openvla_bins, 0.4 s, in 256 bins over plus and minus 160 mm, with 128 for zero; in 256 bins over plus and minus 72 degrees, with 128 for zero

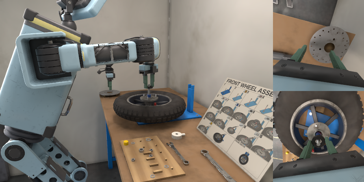R 72 -32 1138, 3 97 23, 72 -18 67, 43. L -220 -33 1626, -1 96 30, -25 -29 92, 78. Base. Camera 449, -2 -97 -25

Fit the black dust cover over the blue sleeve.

128 162 137 128 128 128 92 128 128 128 128 128 128 180 128 128 128
